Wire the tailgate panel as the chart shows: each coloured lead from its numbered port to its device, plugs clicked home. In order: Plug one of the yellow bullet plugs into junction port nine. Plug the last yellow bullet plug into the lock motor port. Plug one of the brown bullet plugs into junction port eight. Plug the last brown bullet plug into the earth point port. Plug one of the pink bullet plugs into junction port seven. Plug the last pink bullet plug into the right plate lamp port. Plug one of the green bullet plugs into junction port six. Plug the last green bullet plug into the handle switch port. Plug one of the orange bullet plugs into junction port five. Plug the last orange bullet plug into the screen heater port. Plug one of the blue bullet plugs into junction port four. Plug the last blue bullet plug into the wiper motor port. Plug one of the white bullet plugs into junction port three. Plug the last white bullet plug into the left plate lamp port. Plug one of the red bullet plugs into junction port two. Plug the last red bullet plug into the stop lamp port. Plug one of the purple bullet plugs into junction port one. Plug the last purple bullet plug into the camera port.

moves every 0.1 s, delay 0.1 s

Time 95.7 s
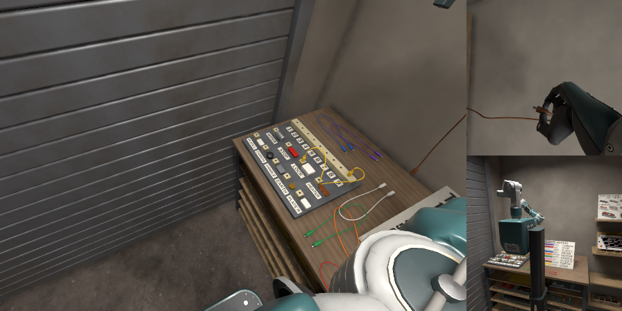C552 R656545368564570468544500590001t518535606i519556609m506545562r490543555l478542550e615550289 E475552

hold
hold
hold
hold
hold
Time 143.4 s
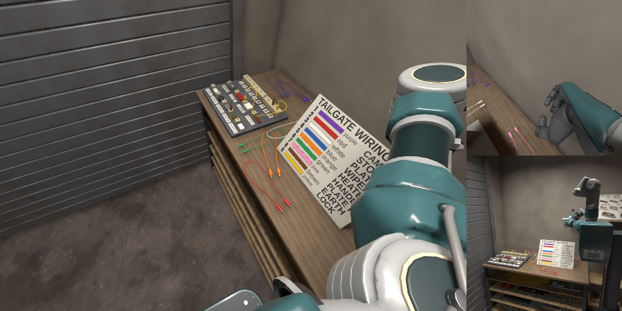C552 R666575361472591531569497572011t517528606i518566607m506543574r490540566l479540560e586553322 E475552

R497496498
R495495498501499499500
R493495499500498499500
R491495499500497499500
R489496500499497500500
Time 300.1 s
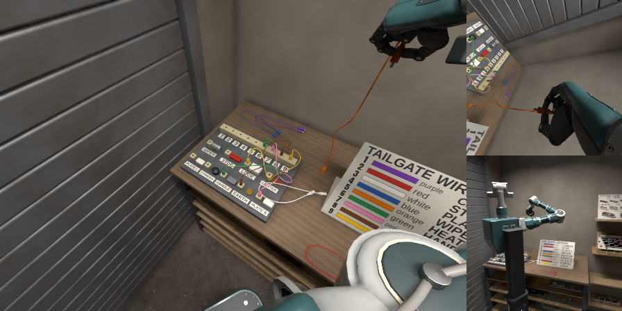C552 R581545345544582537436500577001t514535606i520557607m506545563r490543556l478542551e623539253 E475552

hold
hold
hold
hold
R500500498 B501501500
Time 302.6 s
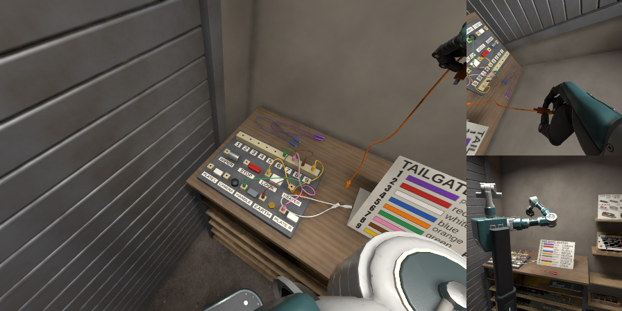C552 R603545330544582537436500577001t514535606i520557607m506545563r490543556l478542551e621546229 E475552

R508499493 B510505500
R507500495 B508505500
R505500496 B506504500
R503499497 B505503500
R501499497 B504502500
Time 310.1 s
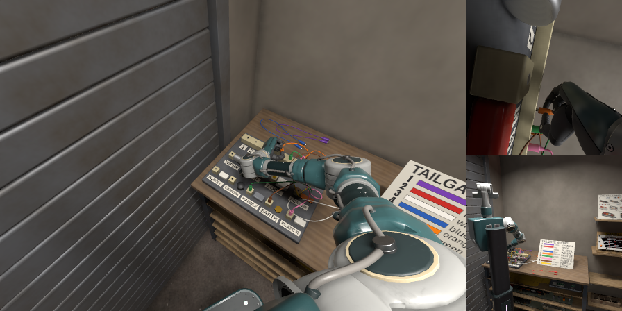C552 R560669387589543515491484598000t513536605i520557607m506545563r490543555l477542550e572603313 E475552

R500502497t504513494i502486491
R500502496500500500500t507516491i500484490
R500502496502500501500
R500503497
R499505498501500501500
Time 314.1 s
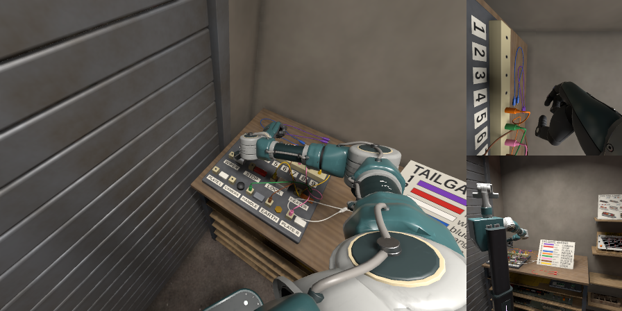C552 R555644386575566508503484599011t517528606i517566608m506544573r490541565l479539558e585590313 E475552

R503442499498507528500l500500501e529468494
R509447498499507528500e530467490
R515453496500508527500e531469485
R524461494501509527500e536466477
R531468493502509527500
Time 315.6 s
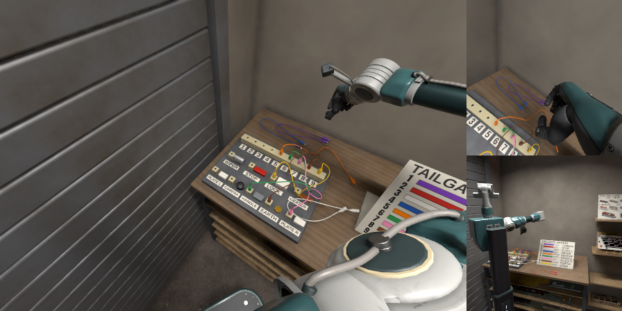C552 R584610380484598508544500590011t517528607i517566608m506544574r490541566l479539559e618541282 E475552

B501500500
B506503500
B517509500
B529516499
B540521499
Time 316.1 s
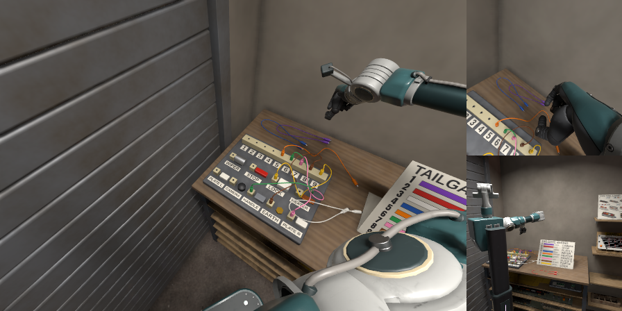C552 R583610381484598508543500590011t517528607i517566608m506544574r490541566l479539559e616542283 E475552

R495500503 B547524500
B551526500
B550526500
B546524499
B538521499
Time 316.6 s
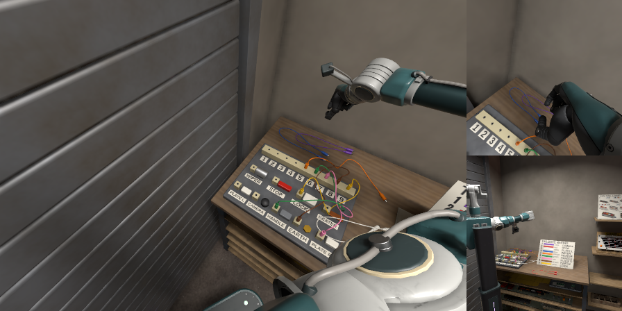C552 R584610380484598508543500590011t517528607i517566608m506544574r490541566l479539559e619541281 E475552

B529516499
B517509500
hold
hold
hold
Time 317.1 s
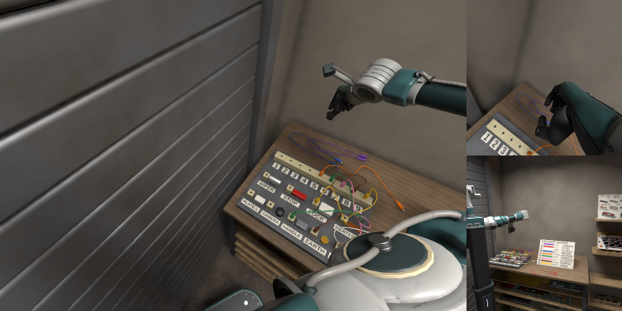C552 R585610380484598508544500590011t517528607i517566608m506544574r490541566l479539559e619541280 E475552

hold
hold
hold
hold
hold
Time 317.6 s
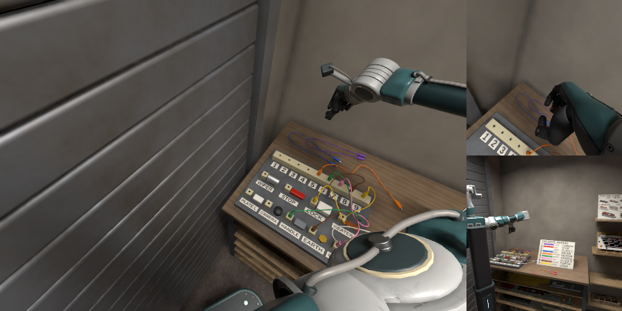C552 R584610380484598508543500590011t517528607i517566608m506544574r490541566l479539559e618541281 E475552

hold
hold
R499502499
R499508499e500510501
R499517498e500517500
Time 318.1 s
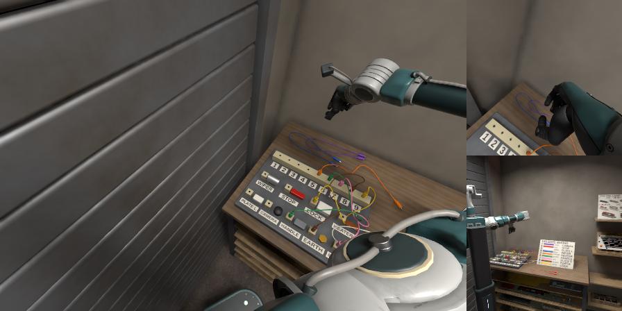C552 R584611381484598508543500590011t517528607i517566608m506544574r490541566l479539559e618542282 E475552

R499524498e500523500
R499526498e500524501
R499522498e500521501
R499517499e500518500
R499516499e500519500
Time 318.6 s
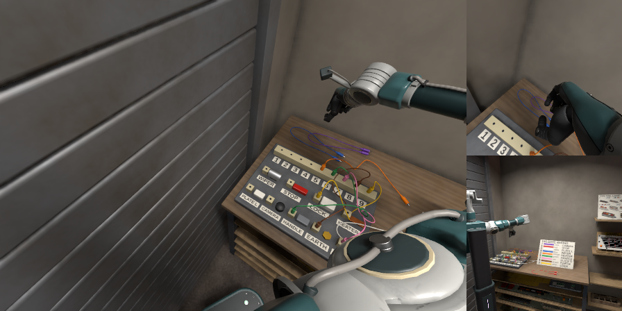C552 R584612381484598508543500590011t517528607i517566608m506544574r490541566l479539559e618541282 E475552

R499519498e500520500
R499520498e500520500
R499519498e500521500
R499519499e500521500
R499520499e500521500
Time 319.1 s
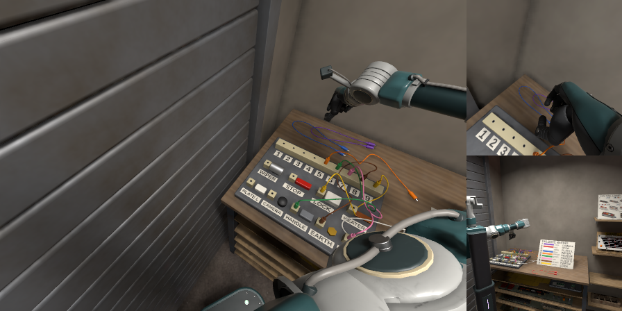C552 R583612380484598508543500590011t517528607i517566608m506544574r490541566l479539559e618542282 E475552

R500517499e500521499
R500510498e500516499
hold
hold
hold
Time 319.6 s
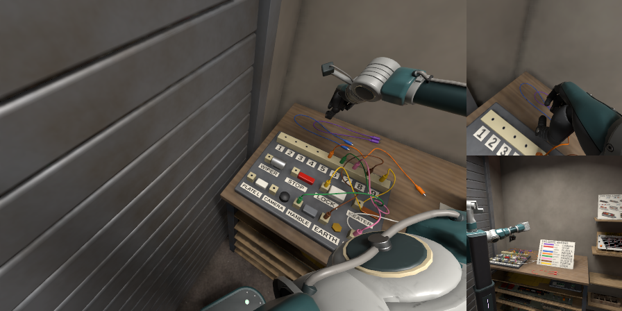C552 R584610380484598508543500590011t517528607i517566608m506544574r490541566l479539559e618541282 E475552

hold
hold
R508501493499503498500
R518503487498506496500
R529504479497509493500
R536506474495512492500
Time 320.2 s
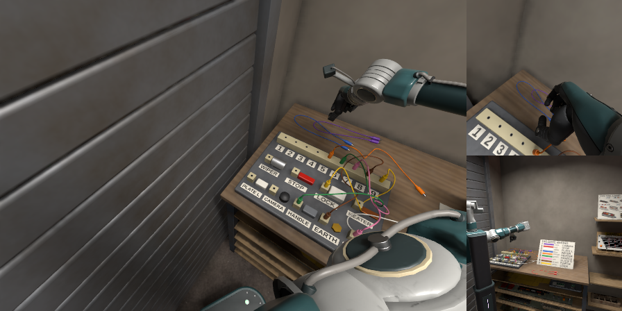C552 R589611377488599507548500588011t517528607i517566608m506544574r490541566l479539559e618537279 E475552

R545507470493515490500
R550508467491516489500
R553508466490516489500
R554509465490517489500
R555509465489516489500
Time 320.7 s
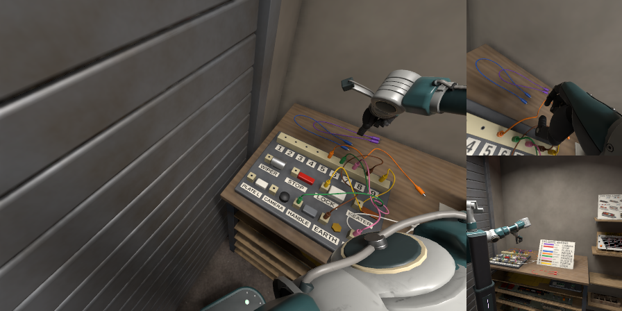C552 R614615361506600493570501572011t517528607i517566608m506544574r490541566l479539559e618529274 E475552

R554509466487516489500
R554509466485515489500
R554512467484515489500
R553516468484514490500
R551522469483514491500
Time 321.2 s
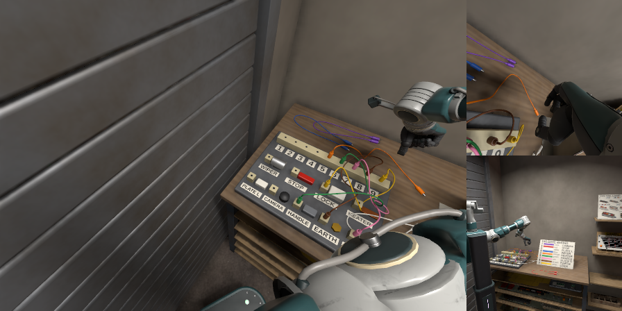C552 R643620343519592466587500550011t517528607i517566608m506544574r490541566l479539559e617528277 E475552

R546529472484513492500
R540534476485512493500
R531535481487509495500
R524532485489507496500
R516526489492506497500
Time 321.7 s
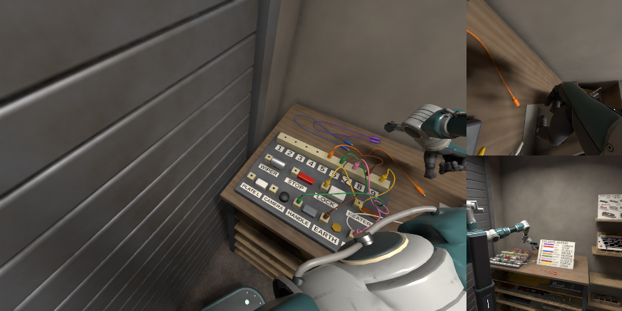C552 R664635329519577440595501530011t517528607i517566608m506544574r490541566l479539559e616546286 E475552

R511519492495504497500
R506512495497502498500
R503506497498501499500
hold
R500500499
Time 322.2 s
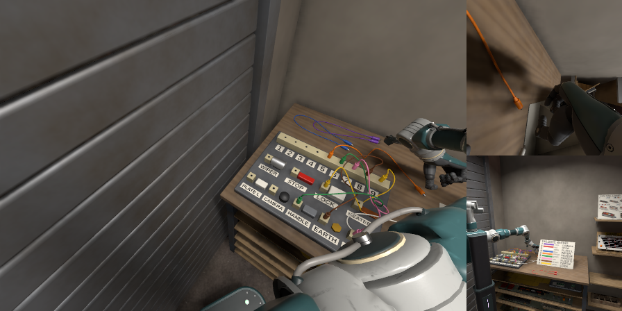C552 R669642326517572432597500525011t517528607i517566608m506544574r490541566l479539559e615554289 E475552

hold
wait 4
R498499500
hold
hold
hold
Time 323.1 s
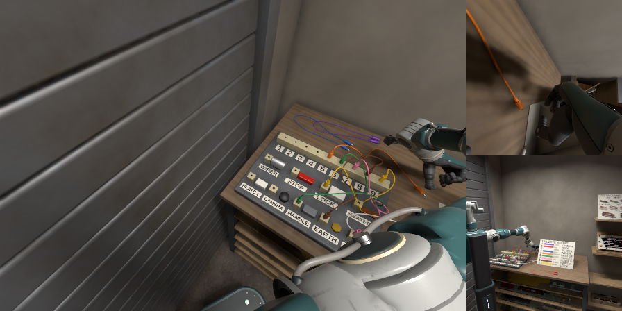C552 R669642326517572433597500525011t517528607i517566608m506544574r490541566l479539559e615554289 E475552

R498504500499500500500
R497510501497501499500
R495516502495501498500
R495518502494502498500
R495519501495501499500
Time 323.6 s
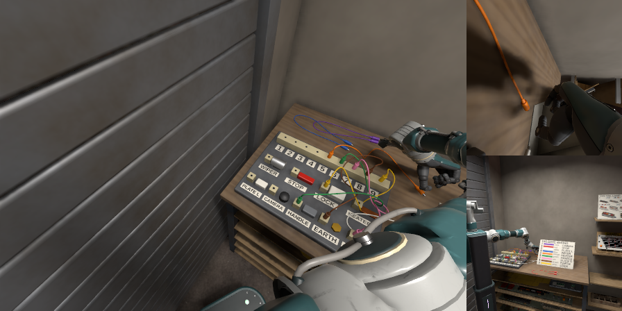C552 R668648327517567428597500523011t517528607i517566608m506544574r490541566l479539559e613564292 E475552

R496519501496501499500
R497517499
R498515499
R499510498
R499507499
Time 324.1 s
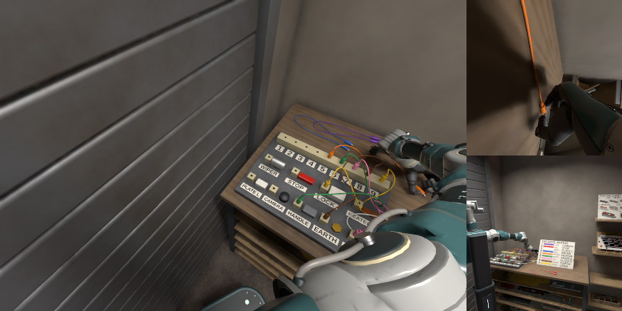C552 R667656328517564425597500522011t517528606i517566608m506544574r490541566l479539559e609574295 E475552

Rt501500500
R499503499
hold
Ri500501501
Rt502503500i500498501
R498502499t501505500i500496501
R498501499
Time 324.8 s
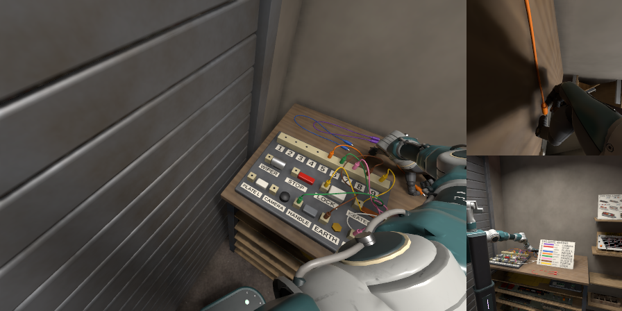C552 R668657328518564426597499522010t516529606i518564607m506544574r490541566l479539559e610575295 E475552

R498500499i501495500
R497500499i501495500
Rt501502500i501495500
Rt500502500i500495500
Rt500503500i500495500
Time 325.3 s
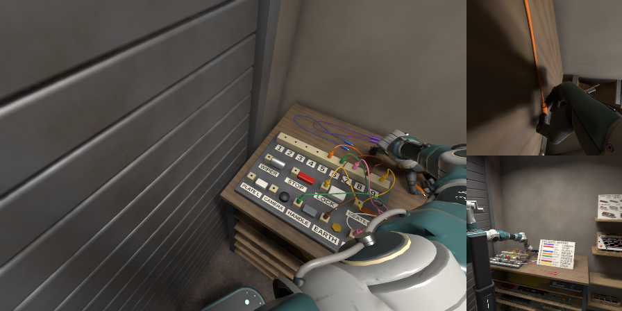C552 R667656328518564426597499523003t518534606i518560608m506544574r490541566l479539559e609574295 E475552

Rt500501499i500497498
Rt501508495i502491494m500500497r500500497l500501498
Rt502514491i503485490l501500497
Rt502516491m500500497r500500497l501501497
R498500499t502517490i503483490m500500497r500500497l501501498
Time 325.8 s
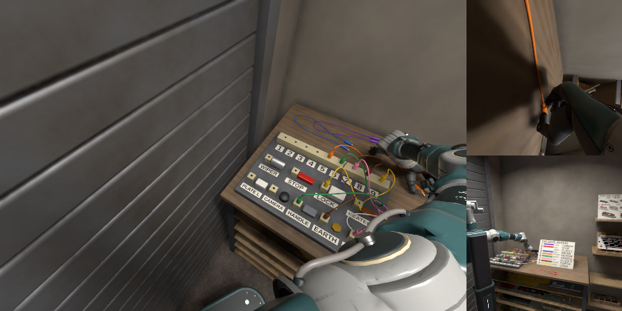C552 R667656328518564425597499523001t517535606i519558607m506544571r490541564l479539557e609574295 E475552

Rm500500497r500500497l501501498
Rm500500497r500500497l500500498
Rt503517490m500500497r500500497l500500498
hold
Rm500500497r500501497l500501498
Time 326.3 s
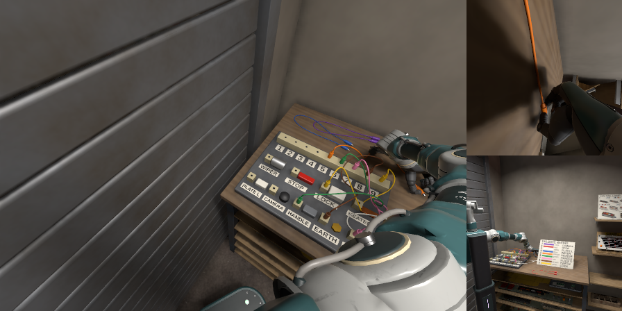C552 R667656328518564425597500523001t517535606i519558608m506544567r490541559l479540554e609574295 E475552

hold
R498499499
R497491501500498500500m500501498r500501499l500501499
R496480505500496500500
R494465508500491500500t502514492i502486492r500501499l500501499
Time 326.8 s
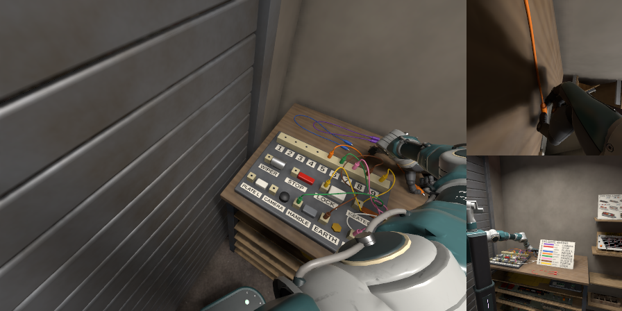C552 R666654329519564426597500524001t517535606i519558608m506544563r490542557l478541551e610571294 E475552

R491455510501486500500t502509495i502491495m500501499r499501498
R488446510501479500500i500491495
R484441509500473500500t502510495i499490494r500501499
R481442508500470500500t502512494i501488493e507438475
R477449508500469500500t502514492i502487492e503446473
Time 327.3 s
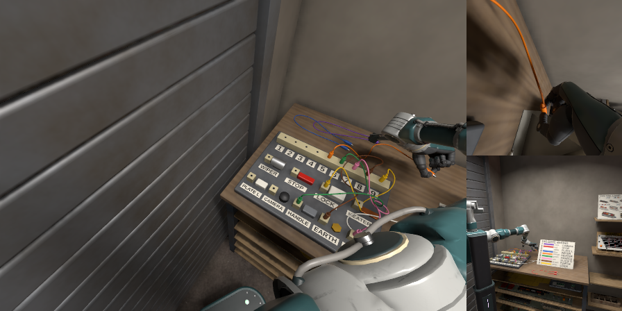C552 R662629335543564437583499556002t518534606i520558608m506546562r490543555l478542551e617541284 E475552

R472462511500469500500t502516491i500486490
R468475514500469500500t503517490i499484489
R462492517500469500500
R458505519500469500500
R457517521500469500500i503484489
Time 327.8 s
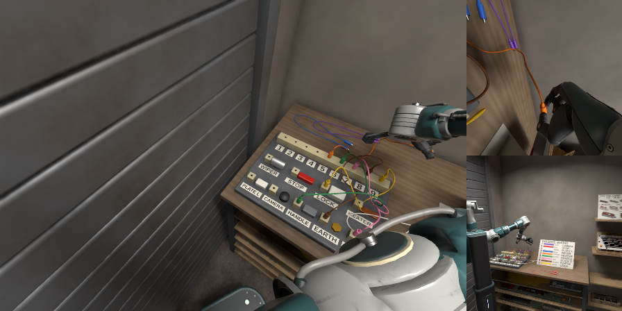C552 R647616344570564469541500591002t518535607i519558608m506546562r490543555l478542551e616527277 E475552

R461523522500469500500
R473529520501469500500
R487532517501469501500
R506533513501470501500
R521533509501471500500
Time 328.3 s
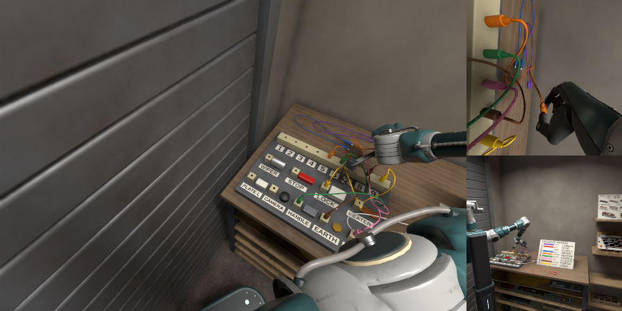C552 R634629356576565510487499599002t519535607i519558608m506546562r490543555l478542551e617532278 E475552

R529531505500474500500
R530527502500479500500
R529523501500482500500
R527524502500484500500t501515491i502486491
R526528502500485499500t501511494i502490494
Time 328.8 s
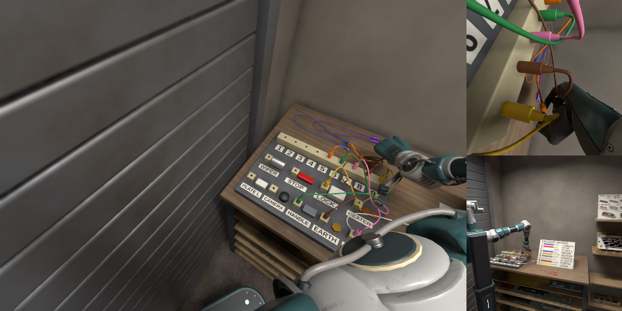C552 R647644360565565539449499586002t519535607i519558608m506546562r490543555l478542551e619542279 E475552

R519528502500488500500t500508496i500493496
R511523501500492500500t501508496
R505515500500496500500
R502508499
R501503499
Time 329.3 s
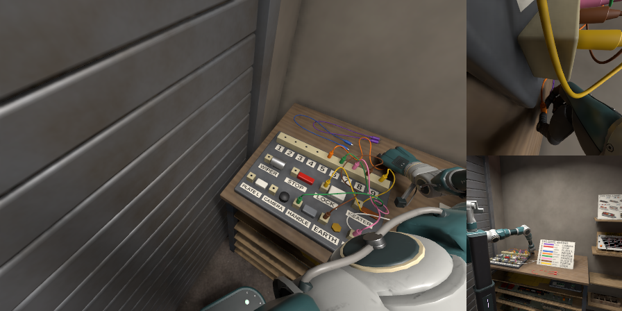C552 R655656361559565549436500577002t518534607i518558608m506546562r490543555l478542551e617553285 E475552

hold
hold
hold
Rt501504498i501496498
Rt500501500i500499500
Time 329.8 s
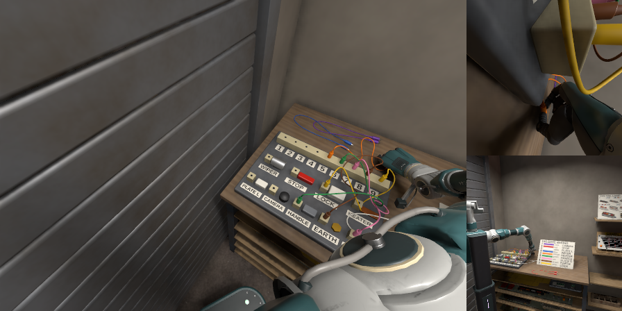C552 R655656361559565549436500577002t518534607i518558608m506546562r490543555l478542551e617553285 E475552

Rt500499500i500501500
Rt500498500i500502500
Rt500497501i500503500
Rt500496501
Rt499495499i499506499m500499504r500498504l500498503
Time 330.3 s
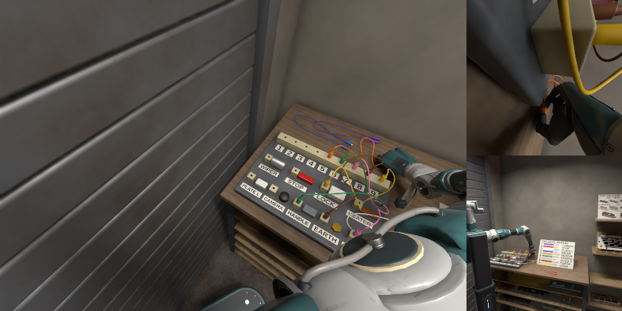C552 R655656361559565549436500577007t518531608i518561609m506546562r490543555l478542551e617553285 E475552

Rt499496499m500499506r500499503l500499503
Rt499498499r500498507l501498506
Rt500501500i500501500m500500506r500499504l501499503
Rt500501500m500500505
Rm500499505r500500502l500500502
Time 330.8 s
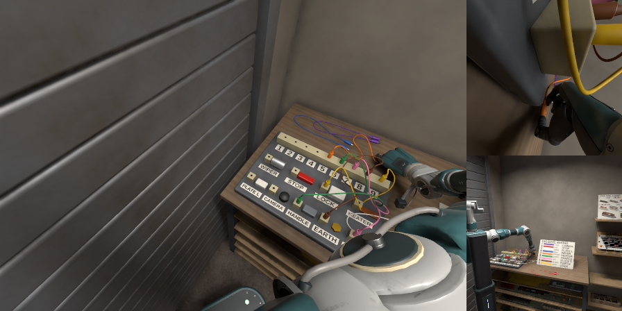C552 R655656361559565549436500577012t517528607i517566608m506544570r490541562l479540556e617553285 E475552

Rm500499503
Rr500500502
R499497499r500500502l500500502
R499493499
R499487500
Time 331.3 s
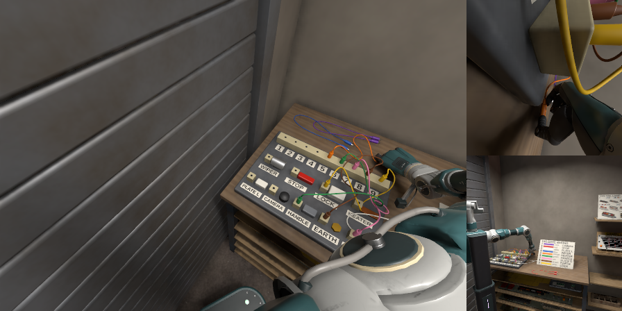C552 R655655361559565549436500577011t518528607i518566608m506543574r490541565l478540559e617552285 E475552

R501483501r500499501l501499501
R504482503
R507482505
R507484506501499500500
R506486505
